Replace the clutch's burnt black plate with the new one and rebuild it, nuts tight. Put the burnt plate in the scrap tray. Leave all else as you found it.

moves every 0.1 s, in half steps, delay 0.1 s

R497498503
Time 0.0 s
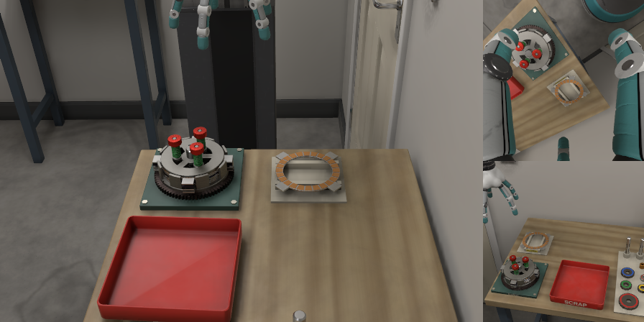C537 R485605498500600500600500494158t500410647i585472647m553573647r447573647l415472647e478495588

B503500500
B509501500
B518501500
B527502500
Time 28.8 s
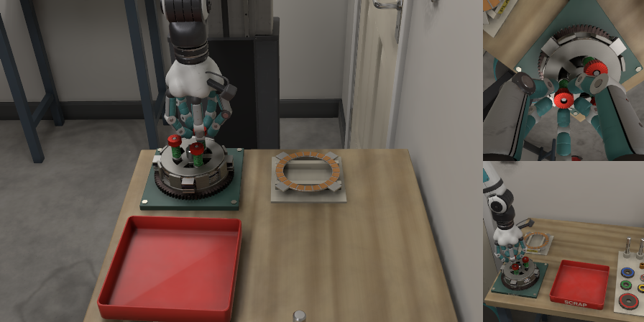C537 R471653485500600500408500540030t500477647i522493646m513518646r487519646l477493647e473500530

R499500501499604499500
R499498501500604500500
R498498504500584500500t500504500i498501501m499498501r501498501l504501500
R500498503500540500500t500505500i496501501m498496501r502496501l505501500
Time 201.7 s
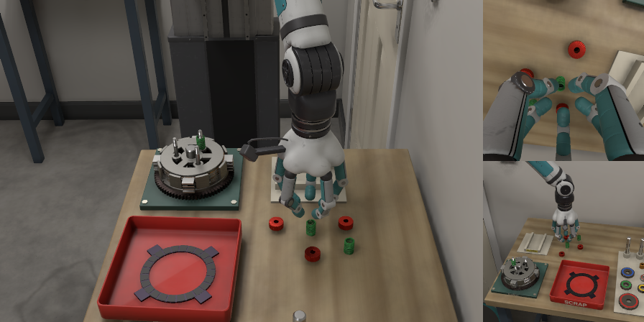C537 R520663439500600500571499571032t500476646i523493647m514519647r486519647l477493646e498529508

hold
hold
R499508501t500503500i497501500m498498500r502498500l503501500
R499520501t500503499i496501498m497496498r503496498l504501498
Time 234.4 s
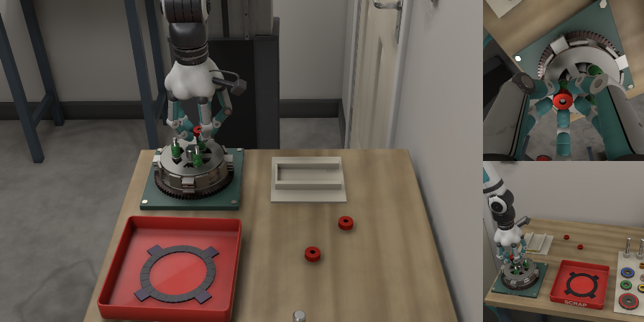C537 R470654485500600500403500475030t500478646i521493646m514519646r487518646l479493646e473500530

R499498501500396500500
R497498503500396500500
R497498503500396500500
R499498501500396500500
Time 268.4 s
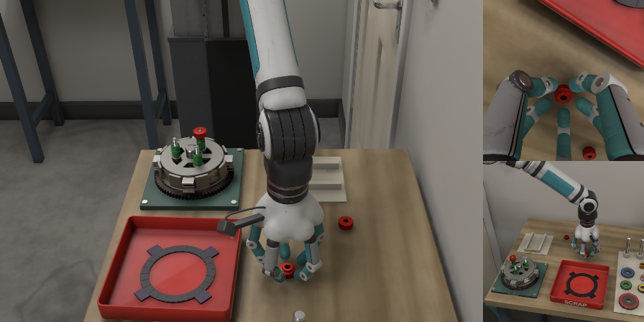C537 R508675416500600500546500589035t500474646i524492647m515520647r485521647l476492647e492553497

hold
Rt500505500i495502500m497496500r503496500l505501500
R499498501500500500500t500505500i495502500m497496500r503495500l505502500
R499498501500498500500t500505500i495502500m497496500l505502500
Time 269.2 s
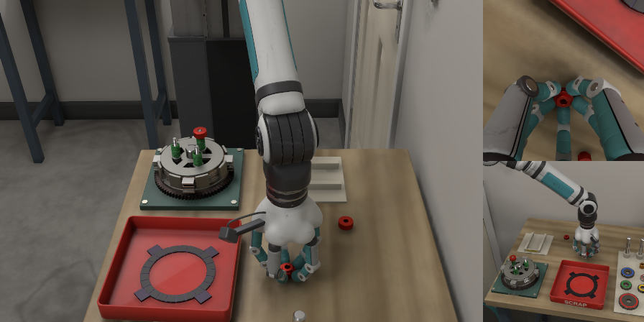C537 R508676416500600500544500590022t500481646i518494647m511515646r489515647l482494647e492553497

Rm489485490
R497494503i483506490
R497478503500498500500
R500460503500496500500
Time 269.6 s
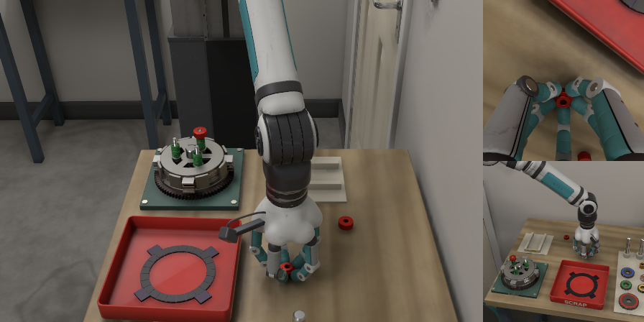C537 R508674416500600500543500590020t500482646i517495646m511514646r489515646l483494646e492552497

R501450507500492500500
R501450513500488500500
R504464526500484500500
R509482540500482500500
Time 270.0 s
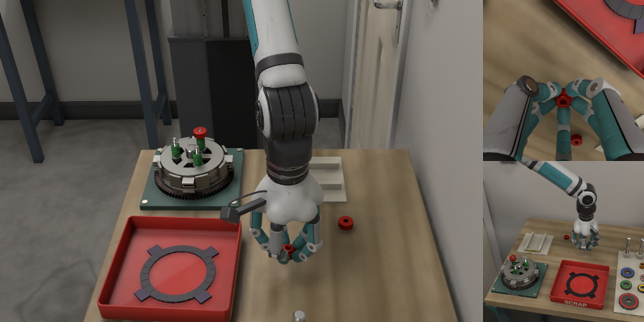C537 R509665417500600500537500593020t500482646i517495646m511514646r489515646l483494646e492545499

R514494552500482500500
R515500562500482500500l518507490
R521502578500482500500
R524502591500484500500
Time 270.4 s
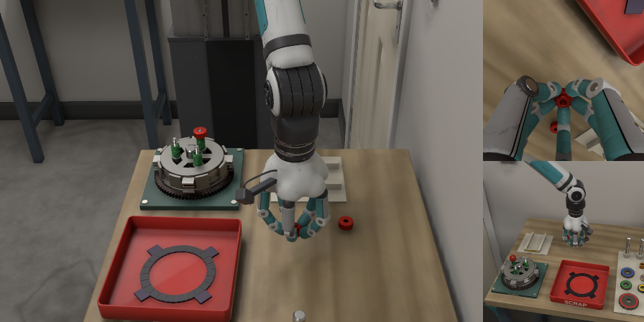C537 R513665432500600500521500598020t500482646i517495646m511514646r489515646l483494647e495533505

R522502582500484500500
R517504568501482499500
R512508553503484500500
R509514543501490501500
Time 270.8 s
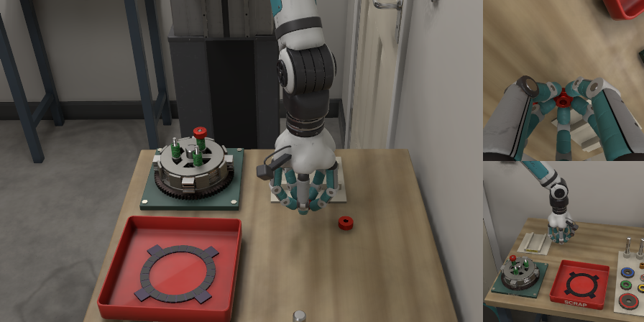C537 R517666446500600500510500599020t500482646i517495646m511514646r489515646l483494647e497526509

R505530527500494500500
R502540514
R500536506
R500524503t500509495i487504493m492489493r508488493l514506492
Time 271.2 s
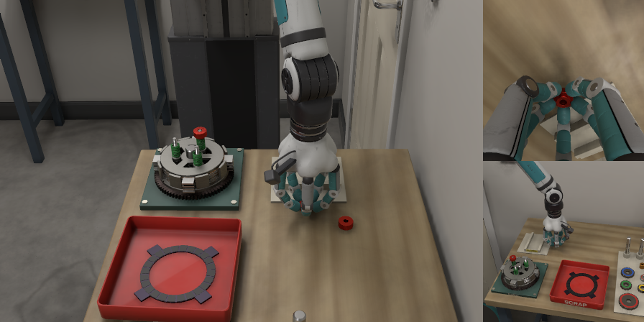C537 R519674451500600500506500600020t500482646i517495646m511514646r489515646l483494647e500529508

R499512501t500503499i495501498m497496498r503496498l505502498
R499502501t500499500i501500500m500501500r500501500l499500500
hold
Rt500499500m500500499r499500500
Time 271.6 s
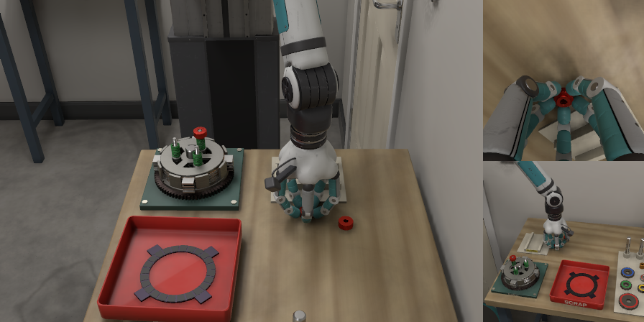C537 R519676451500600500506500600023t500481647i518494647m512516647r489516647l482494647e500530508

Ri500500499m500500499r499500499l499499499
Rt500497500i502499500m501502500r498502500l497499500
Rt500496500i503499500m502503500r497503500l496498500
Rt500496499i503499500
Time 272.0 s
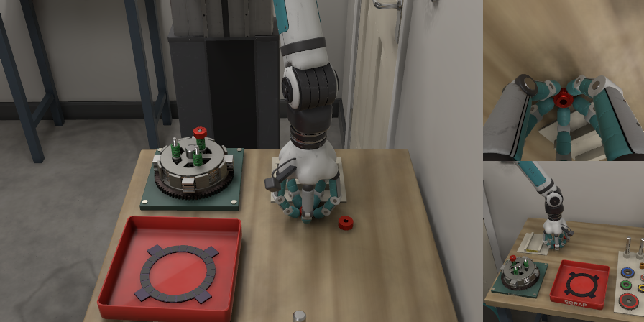C537 R519676451500600500506500600028t500478646i520494647m513517646r487518646l479493646e500530508

Rt500498500i502499500m501501500r499501500
Rt500501500l499500500
Rt500501500
hold
R499498501500498500500
R499494501
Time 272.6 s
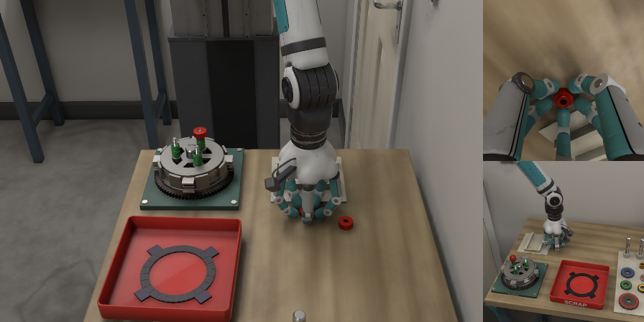C537 R519676451500600500506500600030t500477646i522493647m514519646r486519647l478492646e500530508

R499480501
R497464500
R498454489t500499500
R497450479t500499501i501500500m500501500
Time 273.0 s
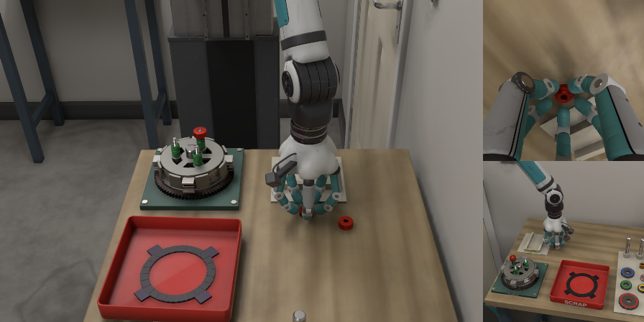C537 R519672450500600500505500600030t500477646i522493647m514519646r486519647l478493646e499528509

R496456474
R496466477
R498480486
hold
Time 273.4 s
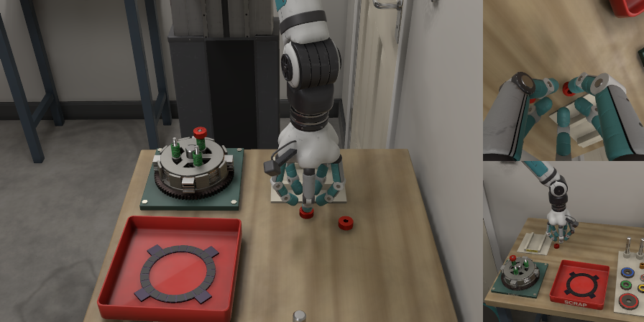C537 R518662444500600500505500600031t500476647i523493647m514519646r486519647l478493646e498524511

hold
hold
Rt500503500i500500501m500500501r500500501l500500501
Rt500512500i500501503m498497501r501500503l500502503
Rt500532494i501502507m500500507r501502507l492502508
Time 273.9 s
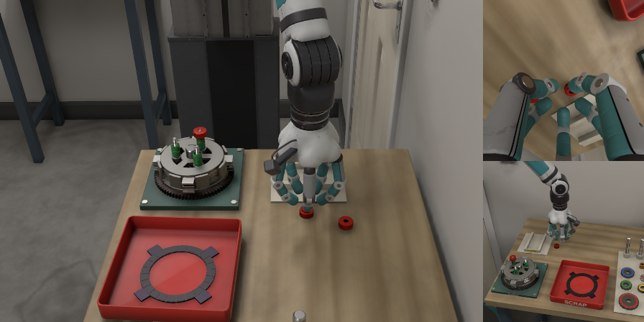C537 R518662444500600500505500600029t500480647i523493648m514519647r486519648l477493648e498525510

Rt500541487i502503507m501501507r501502507l493504508
Rt500534486i501503505m501502506r501502505l500505504
Ri502502502m499499502r500502502l504504501
Rt500506496i499502501m497496500r501499501
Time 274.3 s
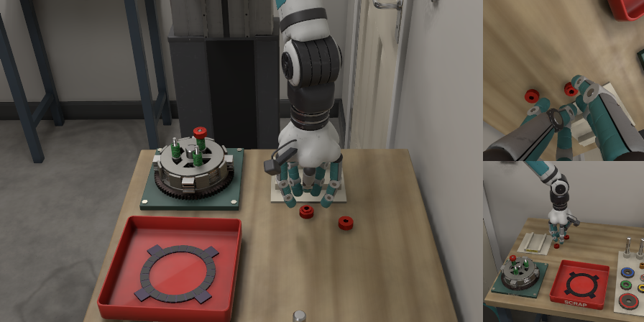C537 R518662444500600500505500600033t500520635i527495655m515521655r486523655l472497655e498525510

Rt500499500i498501499m497496498r502498499l503501499
Rt500493505i488502491m497495491r506490491l505500492
Rt500489507i494499476m499498476r502495476l505497476
Rt500488508i502496460m502501461r496501460l499494460
